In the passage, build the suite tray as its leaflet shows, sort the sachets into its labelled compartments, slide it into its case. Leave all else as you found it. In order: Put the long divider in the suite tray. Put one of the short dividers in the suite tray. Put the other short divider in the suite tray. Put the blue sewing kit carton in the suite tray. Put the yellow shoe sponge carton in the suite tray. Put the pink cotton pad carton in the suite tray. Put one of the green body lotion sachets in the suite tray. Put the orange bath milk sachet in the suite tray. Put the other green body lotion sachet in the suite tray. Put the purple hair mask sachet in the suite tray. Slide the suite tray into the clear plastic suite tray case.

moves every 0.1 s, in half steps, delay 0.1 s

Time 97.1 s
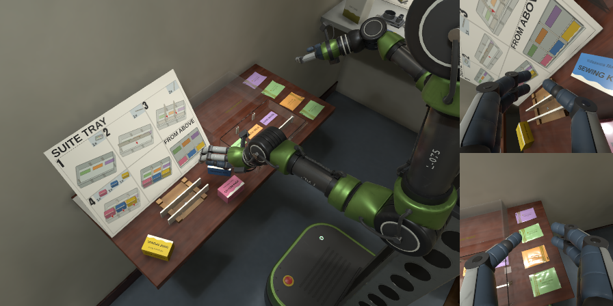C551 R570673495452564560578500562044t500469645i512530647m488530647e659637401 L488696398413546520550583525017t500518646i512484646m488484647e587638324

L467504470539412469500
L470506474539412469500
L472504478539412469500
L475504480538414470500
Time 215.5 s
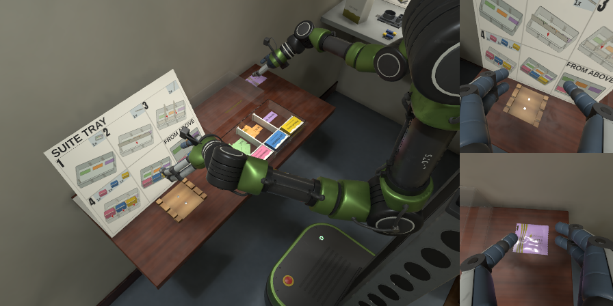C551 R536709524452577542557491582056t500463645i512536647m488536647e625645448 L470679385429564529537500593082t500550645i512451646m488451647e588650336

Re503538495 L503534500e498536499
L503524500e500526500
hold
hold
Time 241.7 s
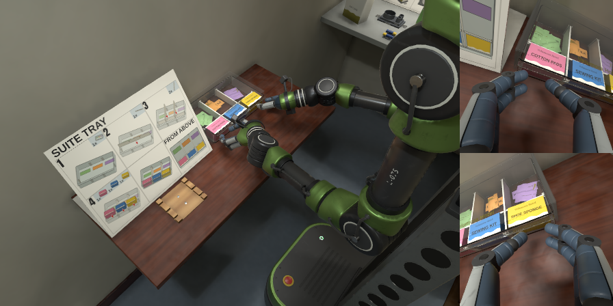C551 R538711475442564551577522560026t500478646i512521646m488521646e656656415 L506711439443564551551479583026t500522645i512479647m488479647e579656330

R500500500 L500500500
R495500504 L496500502
R493500507 L494500505
R491498509 L491498509
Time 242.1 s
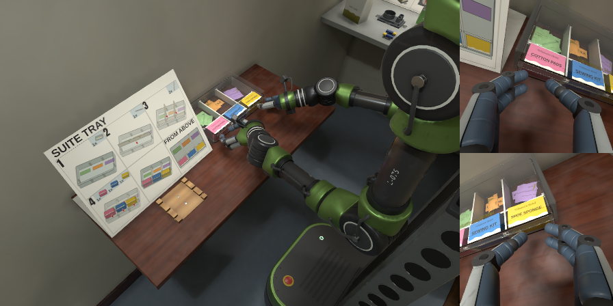C551 R538711475442564551577522560026t500478646i512521646m488521646e655656416 L505711439443564551551479583026t500522645i512479647m488479647e579656330

R491498509 L490498508
R490498508 L489498509
R490498508 L489498509
R489498509 L489498509
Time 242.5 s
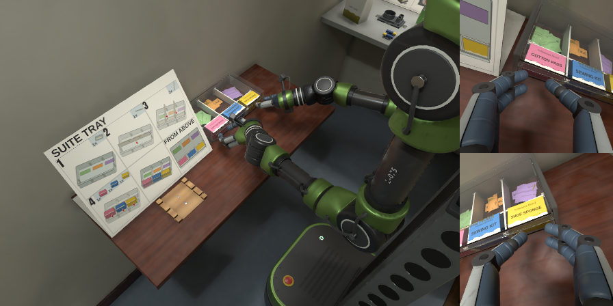C551 R536711477442564551577522560026t500478646i512521646m488521646e653656417 L504712440443564551551479583026t500522645i512479647m488479647e578656332

R489498509t500499500 L488498511500498500500
R500500500 L500500500500500500500
L500500497
R503500500 L500500497t500502501
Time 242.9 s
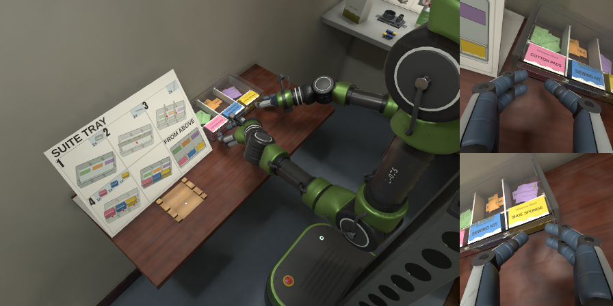C551 R536711477442564551577522560025t500479645i512521646m488521646e653656417 L504711440443564551552479583025t500521645i512479647m488479647e577656332

Rt500498500 L500500497500498500500t500502501
Rt500497501
Lt500502501
hold
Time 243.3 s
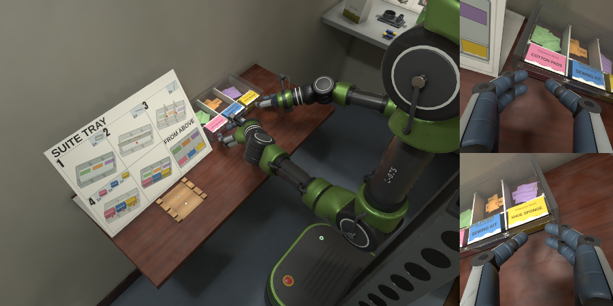C551 R536711477442564551577522560026t500478645i512521646m488521646e653656417 L504712440443565551551479583026t500522645i512479647m488479647e578656332

hold
hold
hold
hold
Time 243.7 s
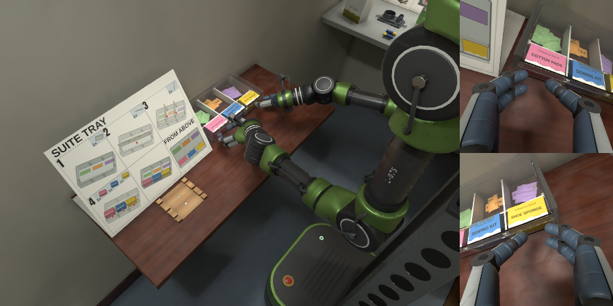C551 R536711477442564551577522560026t500478645i512521646m488521646e653656417 L504712440443565551551479583026t500522646i512479647m488479647e578656332

hold
Rt500498501 Lt500502501
hold
hold
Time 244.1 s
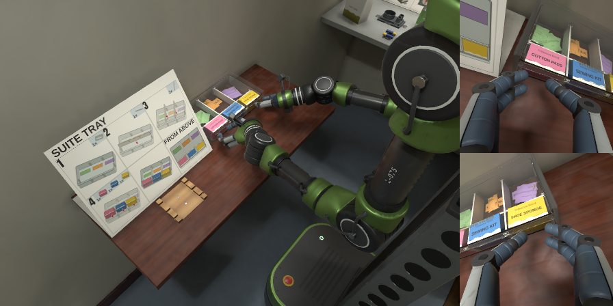C551 R536711477442564551577522560026t500478645i512521646m488521646e653656417 L504712440443565551551479583026t500522646i512479647m488479647e578656332

hold
hold
hold
hold
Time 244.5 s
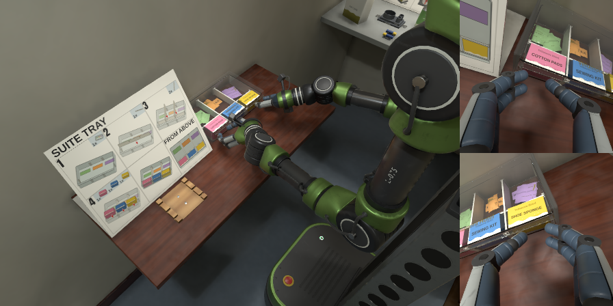C551 R536711477442564551577522560026t500478646i512521646m488521646e653656417 L504712440443565551551479583026t500522646i512479647m488479647e578656332

Lt500502500
hold
hold
hold
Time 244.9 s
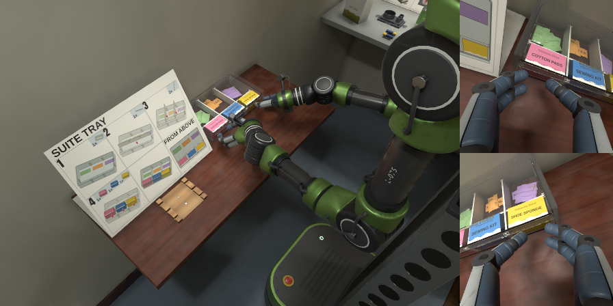C551 R536711477442564551577522560026t500478646i512521646m488521646e653656417 L504712440443565551551479583026t500522646i512479647m488479647e578656332

hold
hold
Lt500501500
hold
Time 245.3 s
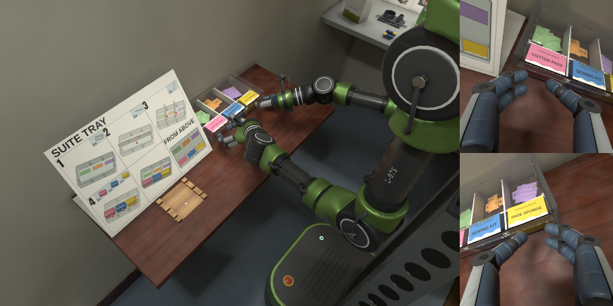C551 R536711477442564551577522560026t500478646i512521646m488521646e653656417 L504712440443565551551479583026t500522645i512479647m488479647e578656332

hold
hold
Lt500501501
hold
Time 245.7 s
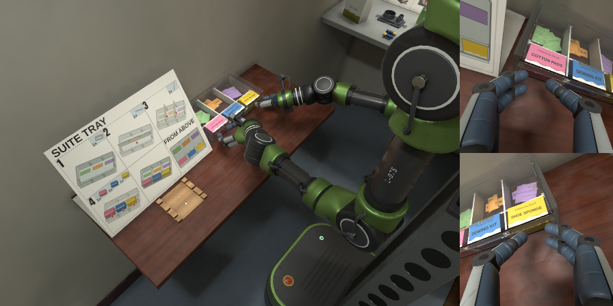C551 R536711477442564551577522560026t500478646i512521646m488521646e653656417 L504712440443565551551479583026t500522645i512479647m488479647e578656332

hold
hold
hold
hold
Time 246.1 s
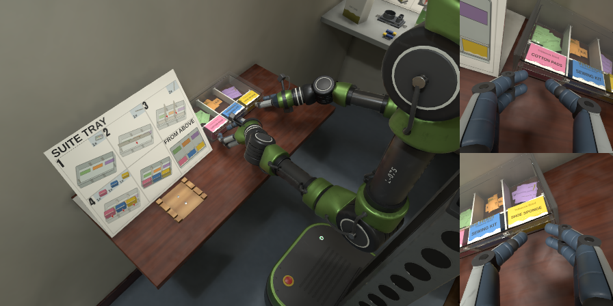C551 R536711477442564551577522560026t500478646i512521646m488521646e653656417 L504712440443565551551479583026t500522646i512479647m488479647e578656332

hold
hold
hold
Rt500498500 Lt500502500
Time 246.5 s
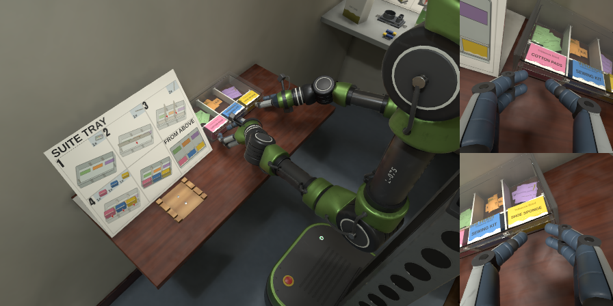C551 R536711477442564551577522560026t500478646i512521646m488521646e653656417 L504712440443565551551479583026t500522646i512479647m488479647e578656332

hold
hold
R518496485t500495500i500503500m500503500 L516494484t500504500i500497500m500497500
R539488471t500485500i500511500m500511500 L532488464t500514500i500489500m500489500
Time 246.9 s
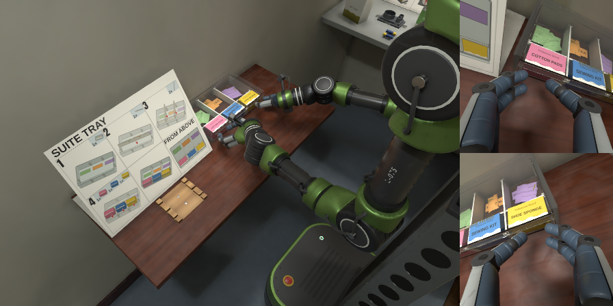C551 R536711477442564551577522560026t500478645i512521646m488521646e654656416 L504712440443565551551479583026t500522645i512479647m488479647e578656331

R572468463t500478500i500519500m500519500 L547468433t500521500i500481500m500481500
R599442460i500519500m500519500 L553444407t500518500i500481500m500481500
R617422462t500490500 L552424390m500486500
R617416465 L550416386
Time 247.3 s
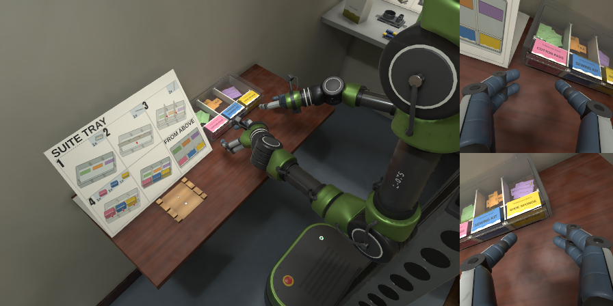C551 R547706472442564551577522560064t500457645i512538647m488538647e666653408 L510706430443565551551479583063t500542646i512462647m488462647e588653320

R600426472 L542428402
R575444480 L530444426
R547466489 L517466455i500499500
hold
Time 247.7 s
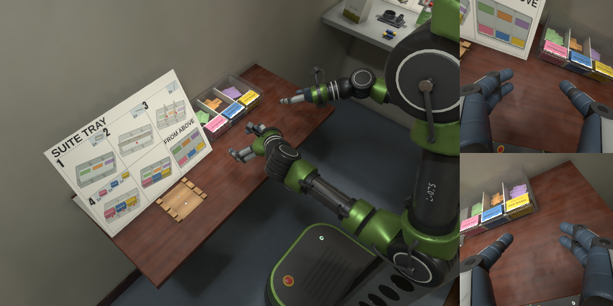C551 R562695467442564551577522560069t500456646i512542646m488542647e676648398 L516695415443564551551479583070t500544646i512458647m488457647e600648312

hold
hold
hold
R501498498
